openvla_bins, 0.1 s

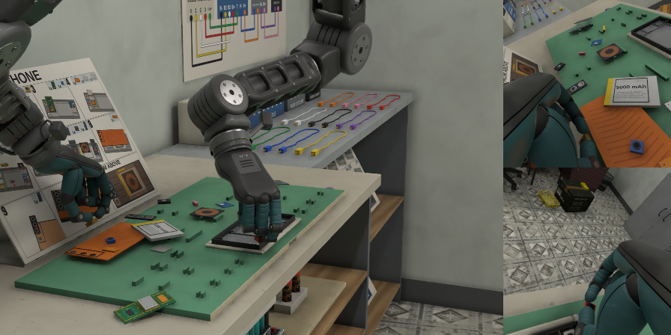R 15 111 1167, 5 96 26, 43 22 -88, 2, tips 18 34 106, 19 58 108, 6 45 64, -10 42 58. L -251 88 1243, 21 97 13, -45 21 -87, 4, tips 17 -33 106, 18 -59 108, 6 -45 64, -10 -42 57. Base. Camera 419, -1 -97 -24

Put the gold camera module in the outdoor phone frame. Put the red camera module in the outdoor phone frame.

123 126 135 128 96 119 0 128 128 128 128 128 128 128 128 128 128 128 128 128 128 128 128 128 128 0 128 128 128 128 128 128 128 128 128 128 128 128 128 128 128
